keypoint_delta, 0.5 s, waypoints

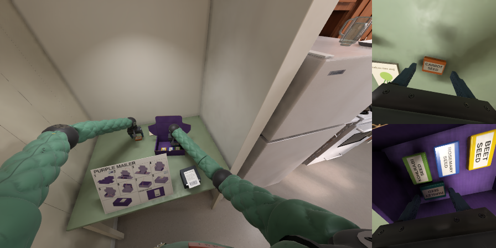R -90 879 725, -1 98 18, -100 0 -5, 70. L -453 870 792, -2 99 16, -99 0 -17, 85. Base. Head -5 41. Camera 914, 0 67 74, 100 0 0

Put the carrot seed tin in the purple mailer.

R501422487504499501496500501 L499526504500499500500499500 B500500500
